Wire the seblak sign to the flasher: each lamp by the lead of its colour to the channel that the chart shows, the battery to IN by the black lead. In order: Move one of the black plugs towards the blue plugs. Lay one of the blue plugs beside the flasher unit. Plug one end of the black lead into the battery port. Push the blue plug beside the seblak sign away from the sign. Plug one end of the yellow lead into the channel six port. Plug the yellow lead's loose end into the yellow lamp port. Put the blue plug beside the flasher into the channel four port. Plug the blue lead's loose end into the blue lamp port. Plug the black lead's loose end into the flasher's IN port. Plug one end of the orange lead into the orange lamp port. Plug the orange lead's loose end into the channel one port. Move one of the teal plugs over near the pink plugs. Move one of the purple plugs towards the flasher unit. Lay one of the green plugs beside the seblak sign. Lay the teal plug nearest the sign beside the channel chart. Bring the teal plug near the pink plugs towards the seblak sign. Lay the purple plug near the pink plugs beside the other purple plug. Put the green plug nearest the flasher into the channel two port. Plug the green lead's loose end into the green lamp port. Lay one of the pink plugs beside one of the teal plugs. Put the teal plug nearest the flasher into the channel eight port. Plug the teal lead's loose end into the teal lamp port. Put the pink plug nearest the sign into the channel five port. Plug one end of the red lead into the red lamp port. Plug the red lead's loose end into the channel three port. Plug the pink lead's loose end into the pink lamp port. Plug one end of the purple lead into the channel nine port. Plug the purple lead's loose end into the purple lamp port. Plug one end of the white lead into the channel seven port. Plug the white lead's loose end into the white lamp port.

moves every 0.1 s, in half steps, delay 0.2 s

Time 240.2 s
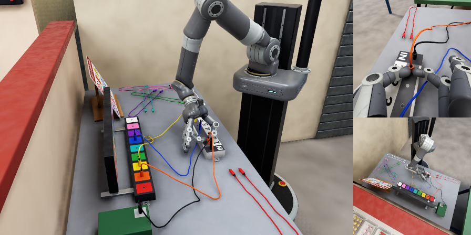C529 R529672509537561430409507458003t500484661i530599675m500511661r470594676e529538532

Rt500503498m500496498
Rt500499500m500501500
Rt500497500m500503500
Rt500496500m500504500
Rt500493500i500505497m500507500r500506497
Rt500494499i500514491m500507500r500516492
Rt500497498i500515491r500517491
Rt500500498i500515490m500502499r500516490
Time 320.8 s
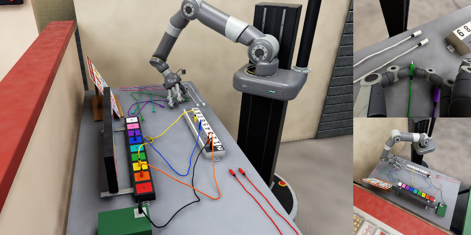C529 R509683633556574464460486410007t500484658i530622660m500514660r470625657e518554620

Rt500505496i500501499m500489493r500497503
Rt500512491i500498502m500479485r500493506
Rt500518488i500494505m500471478r500493506
Rt500515490i500491507m500475482r500492506
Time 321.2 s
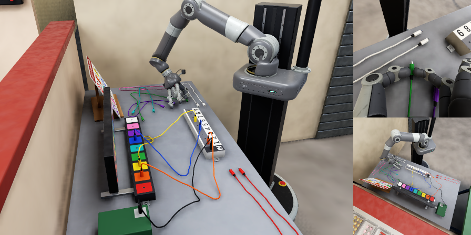C529 R509683633556574464460486410005t500484658i530621660m500512660r470624658e518554620

Rt500513492i500490507m500479486r500492506
Ri500492506m500478486r500492506
Rt500515490i500493505m500475483r500492506
Rt500517489i500493504m500473481
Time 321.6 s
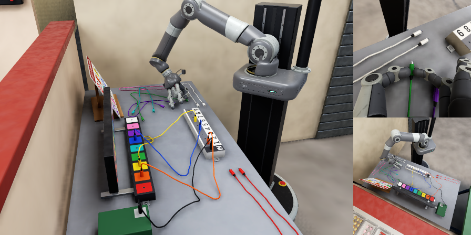C529 R508683632556574463460486410004t500484658i530611668m500512660r470617663e518554620

Rt500519487i500498501m500470478r500492506
hold
Rt500520487i500498501r500492506
R503500501i500496502
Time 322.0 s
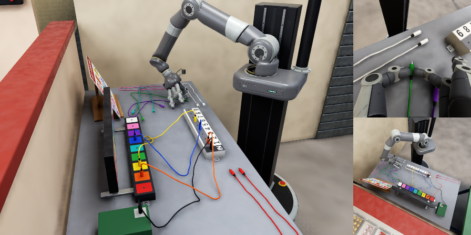C529 R508683632556574463460485410004t500484658i530605672m500512660r470616665e518554620

R503492501
R502478499i500496502m500469477
R500454500i500496502
R500432500t500518487i500496502m500471478
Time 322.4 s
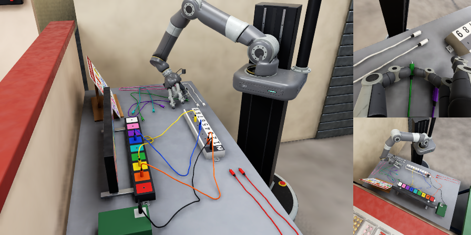C529 R509681633556574463460485410004t500485658i530602673m500512661r470611669e519552620

R500414500t500515490i500496502m500475483r500498501
R499404498502502499500t500517489i500497501m500473481r500499500
R502400490504502498500t500519487i500497501m500470478
R505402476507504501500t500519486m500469476r500498501
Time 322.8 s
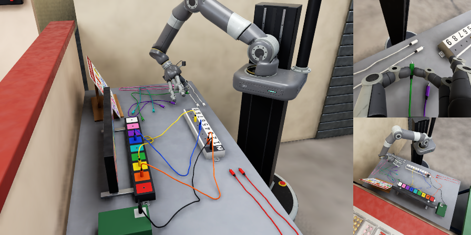C529 R508665633556575464460486410004t500485658i530598675m500512661r470607671e525540615

R508410450517506503500i500498501r500495503
R512422429527508506500r500494503
R515442410535512510500
R518460398539516513500
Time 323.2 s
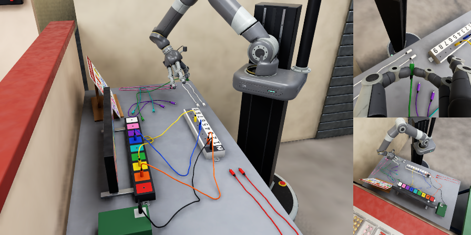C529 R510645625552580470456495410004t500485658i530595676m500512661r470604673e536521602

R520474393540518515500r500496502
R518486393539516518500
R517494396537516519500
R518496398534518518500
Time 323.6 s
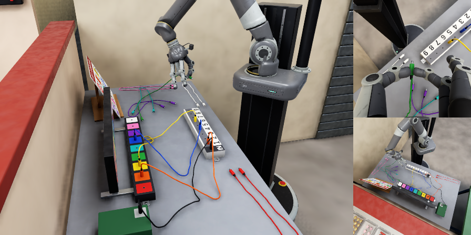C529 R513637603540591491445516418004t500485658i530594677m500512661r470599675e555505582

R518498402531518519500
R517500405531516521500
R517500405531516521500
R518500402529518522500
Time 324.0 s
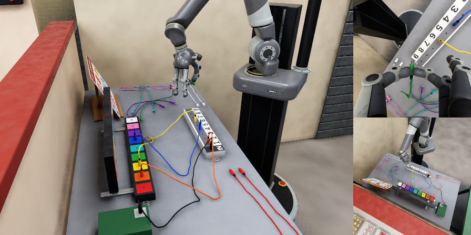C529 R517637581526596512432527432004t500485658i530594677m500512661r470597676e569500572

R516500403528518525500
R518500402528516525500
R519500400527516527500
R519502395528518529500
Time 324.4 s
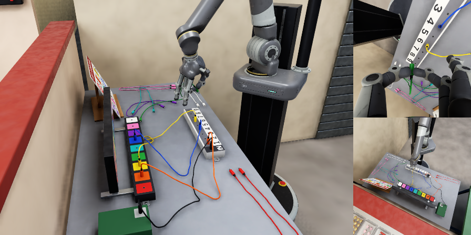C529 R520637560512594533419528448004t500485658i530594677m500512661r470597676e573500564

R521504385532518532500
R521508375534518537500
R522524378532518538500
R520542397526514534500
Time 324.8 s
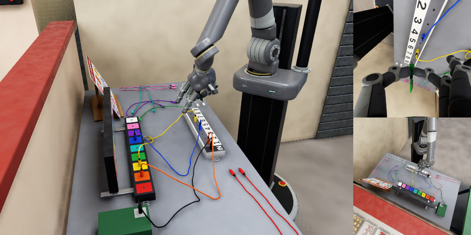C529 R524637536496584554408518466004t500485658i530594677m500512661r470597676e567506545

R512566429518508525500e466574390
R506584460510506513500
R502586484504502505500
R501578497
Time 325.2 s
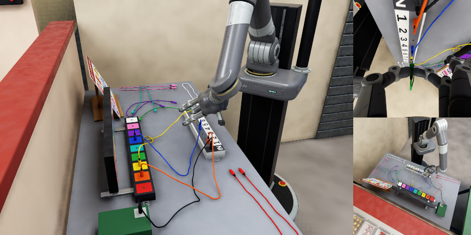C529 R528648516484571569403501476004t500485658i530594677m500512661r470597676e559522521

R501556502
R498532501
R498516501t500518487m500470478r500498500
Rt500515490i500497501m500475483r500497501
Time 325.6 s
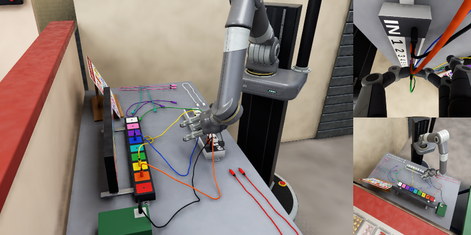C529 R528663515484569570403501477004t500485658i530594677m500512661r470597676e555530513

Rt500512492i500495502m500480486r500495502
Rt500509494i500496501m500484490r500495502
Ri500499500r500497501
Ri500502499r500500499
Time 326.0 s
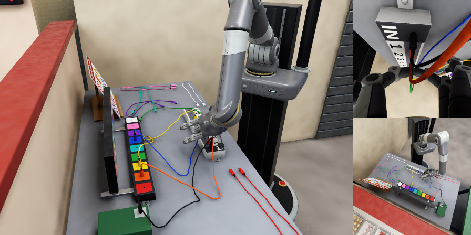C529 R528664515484570570403500477004t500485658i530591678m500512661r470593677e555530513

hold
R503500501501488502500i500503499r500503499
R503500501501474502500
R504498500500466500500t500510494
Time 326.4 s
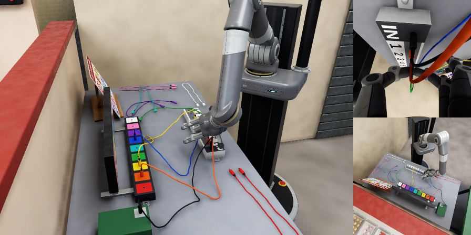C529 R527664515483570570403500476004t500485658i530592677m500512661r470592677e556530513

R504498500500464500500
R503500501500476500500t500511493i500501499m500481488
Rt500509494m500484490
hold
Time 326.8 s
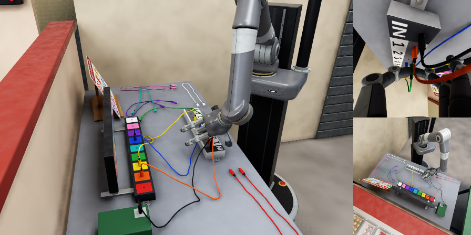C529 R528664515466570563412500453004t500485659i530594677m500512661r470594677e562527513

hold
R500508504506500504500
R500516509511500506500
R500520509514500507500
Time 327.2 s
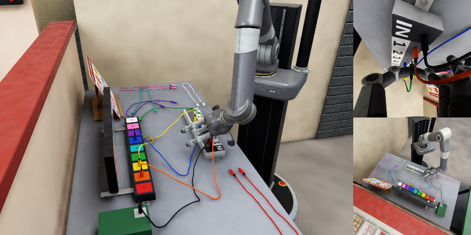C529 R528664515465569563412500452004t500485658i530594676m500512661r470594677e562528512

R500520509511500506500
R500518504
R501514502503500501500t500510494e491516491
R501512502
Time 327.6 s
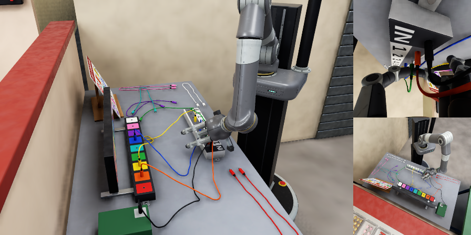C529 R528669517462562569412501452004t500485658i530594676m500512661r470594677e562535505

R500512500
Rt500511493m500482489r500501500
Rt500513492m500479487
R500504500t500515491m500476484
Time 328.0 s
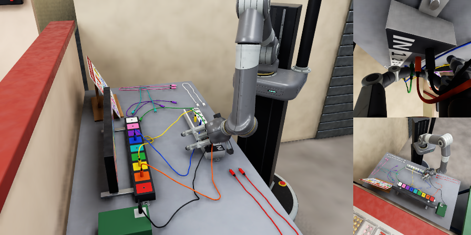C529 R528671517462561570412500452004t500485658i530594676m500512661r470594677e561536504

Rt500517490m500474482
R500504500t500519487m500470478
R500510500t500520486m500469476
R500516500
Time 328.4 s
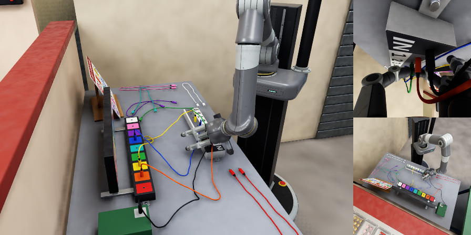C529 R528671517462561569412500452004t500485659i530594676m500512661r470595676e561536504

R500520500
R500520500
R501516497
hold
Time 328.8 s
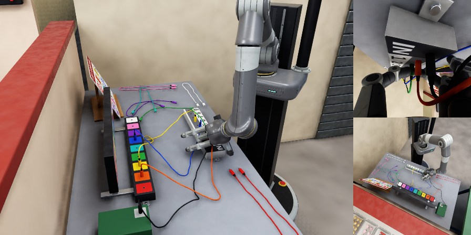C529 R528673517462561570412500452004t500485658i530594676m500512661r470595677e560538503

R500512500
R500508500499498498500
hold
hold
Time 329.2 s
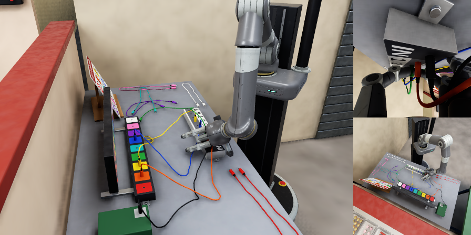C529 R528673517462561569412500452004t500485659i530594676m500512661r470595677e560538503

R500500500500500500500
hold
hold
hold
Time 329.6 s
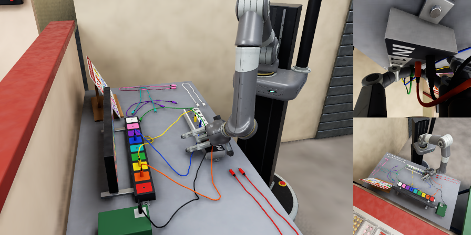C529 R528673517462561569413501451004t500485659i530594676m500512661r470595677e561538504

Rt500519487i500502500m500470478r500501499
Rt500510492i500511495m500482487r500511494
Rt500498498i500518490m500500496r500519489
Rt500491501i500521487m500509499r500522487
Rt500490501i500521485m500511500r500518487
Rt500492500i500519485m500511501r500513489
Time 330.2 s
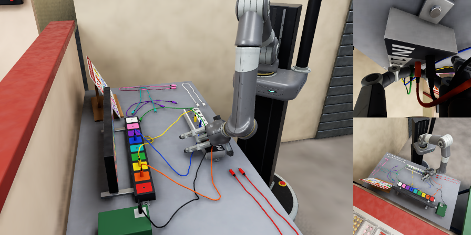C529 R528673517462562569413501451006t500483658i530610668m500513658r470611667e561538504

Rt500497499i500515486m500505501r500506495
Ri500510490m500501500r500506495
Rr500503497
Ri500502498m500499500r500504497
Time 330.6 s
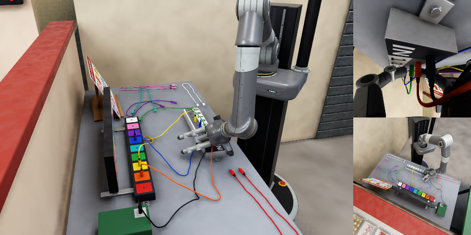C529 R528673517462562569413501451023t500476658i530630652m500523660r470621660e561538504

Ri500501500
R499502498i500499501
R501494497i500497504
R504474494i500496504
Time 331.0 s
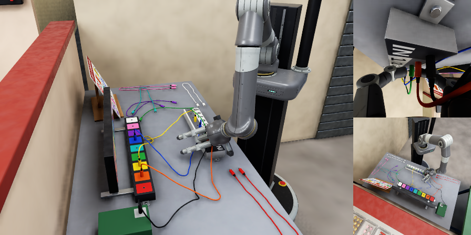C529 R528673517462562569413501451022t500476658i530631650m500522660r470624657e561538503

R507454490i500497503
R507442490i500497503
R505436491
R502428495
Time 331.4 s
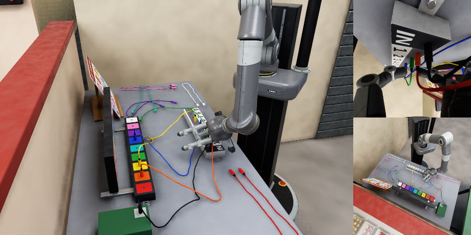C529 R529664515462562569413500451022t500476658i530627655m500522660r470625657e564531508

R500420500501502497500
R500410500499504492500
R498404501494506483500
R495406502487512466500
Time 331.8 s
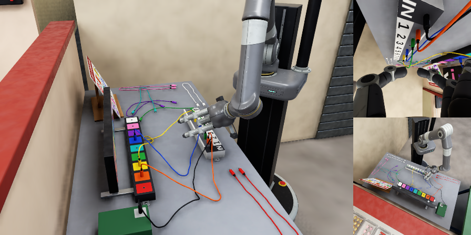C529 R529646514464564568412503452022t500476658i530625657m500522660r470625657e569519519

R493418503483516453500
R490442502481520443500
R490472502479524437500
R488502503479524433500e425520523
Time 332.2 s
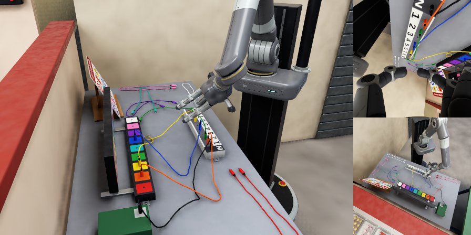C529 R529629515495579561413526459022t500476658i530625657m500522660r470625657e567509537

R488532503479524433500
R488562503480524436500
R492580501484520446500
R495586502488514459500
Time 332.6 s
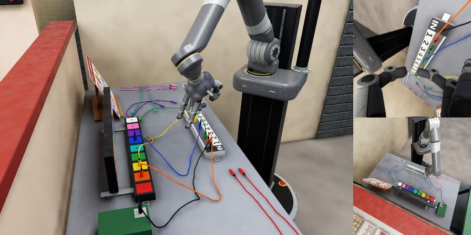C529 R528634515544578545428561466022t500476658i530625657m500522660r470625657e548517539

R497576503490510474500
R499552503494506487500
R501528502
R500512500
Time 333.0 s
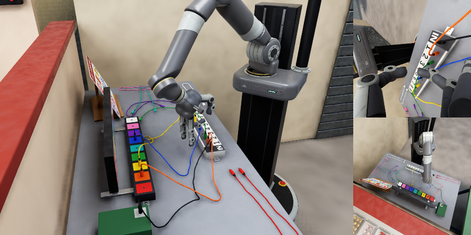C529 R528649515564568536441574466022t500476658i530625657m500522660r470625657e532530536

hold
hold
hold
R501498502
R500488500e497488503
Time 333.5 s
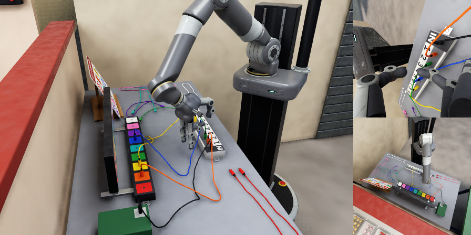C529 R528651515564568536441573466022t500476658i530625657m500522660r470625657e532531536

R500472500e496472502
R500458500e500460500
R500450500e503454503
R500452500e503456503
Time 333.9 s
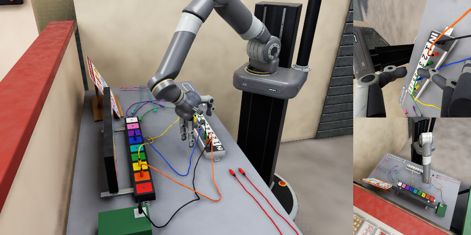C529 R528646515564568536441573466022t500476658i530625657m500522660r470625657e532525537

R500458500e500460500
R500460500e500460500
R500460500e500460500
R501460502e500462500
